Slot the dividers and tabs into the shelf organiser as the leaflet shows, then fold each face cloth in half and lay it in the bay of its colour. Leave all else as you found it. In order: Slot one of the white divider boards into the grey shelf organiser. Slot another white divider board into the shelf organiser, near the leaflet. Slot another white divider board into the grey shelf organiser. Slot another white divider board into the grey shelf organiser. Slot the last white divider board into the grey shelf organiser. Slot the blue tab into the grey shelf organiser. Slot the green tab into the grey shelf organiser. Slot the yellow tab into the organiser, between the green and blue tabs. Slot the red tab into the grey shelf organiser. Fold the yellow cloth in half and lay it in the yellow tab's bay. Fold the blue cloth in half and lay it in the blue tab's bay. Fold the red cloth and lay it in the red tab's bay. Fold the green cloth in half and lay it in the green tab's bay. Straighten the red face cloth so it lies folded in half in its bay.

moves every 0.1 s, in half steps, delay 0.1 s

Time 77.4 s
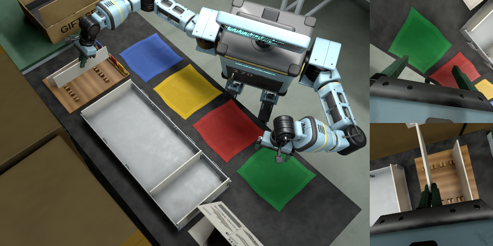C561 R383829513464589471436500577005e461782578 L586821393500600501408500538110e655799397

R567500431500498497500e493504492
R567498431501498498500e488508486
R566498429501498498500
R566500429
R567500428
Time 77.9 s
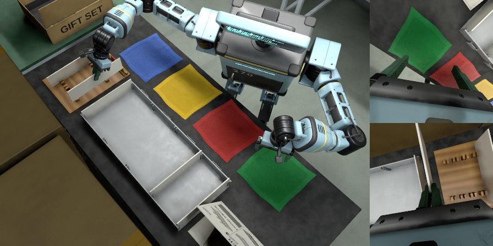C561 R401829494466590472435500576005e458783574 L586821393500600501408500538110e655799397

R564502428
R562502427
R562502427
R562502427
R565502427498500499500
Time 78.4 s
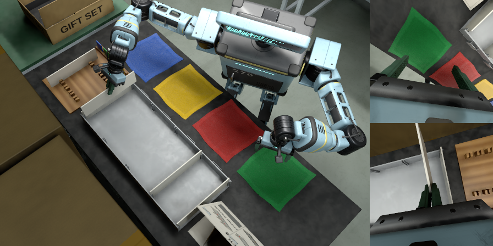C561 R419829474467590472435500576005e451788562 L586821393500600500408500538110e655799397

R565502427
R562500427
R562500427
R564500425e482530410
R564502425
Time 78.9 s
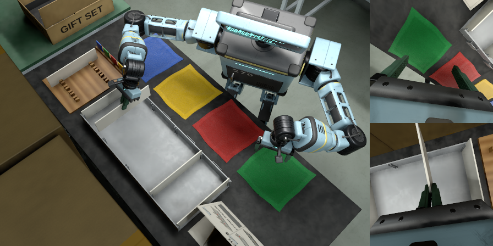C561 R436830454467590472435500576005e444797541 L586821393500600500408500538110e655799397

R562502427
R564504428
R560508433
R555516436
R548524446498500499500
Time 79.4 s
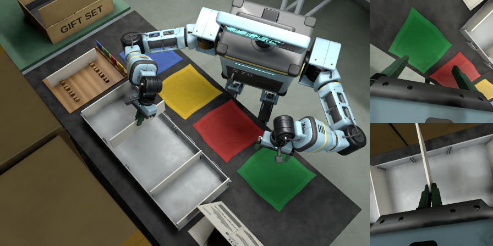C561 R452831434467590472435500576005e445804516 L586821393500600500408500538110e655799397

R540526455
R532526466
R523526475
R514522483
R509516489
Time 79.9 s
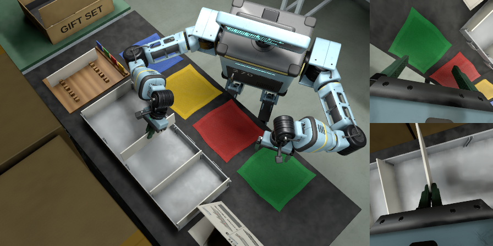C561 R461838424467590471435500576005e448809506 L586821393500600500408500538110e655799397

R505510497500500500500
R503504500
hold
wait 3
R499502502
R499506502502500501500
